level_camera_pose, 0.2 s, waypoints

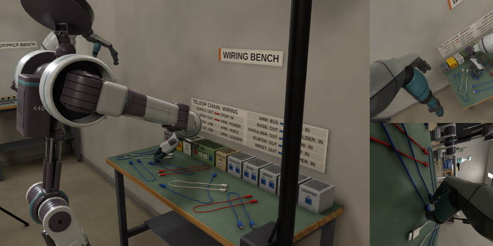R -162 712 1820, -55 72 43, -63 -1 -78, 12, tips 22 35 153, 23 81 155, 9 54 92. L -454 177 1924, 0 100 0, -80 0 -60, 119, tips 21 14 152, 30 -130 154, 6 -130 154. Base. Camera 739, 0 27 96, 100 2 0
R459678705445572543437499422012t500500500i500500500m500500500 L386544731500600500420500440119t500500500i500500500m500500500 B500500500

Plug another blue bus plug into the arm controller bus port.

R459680705445572543437499422007t500502499i501497499m500501500
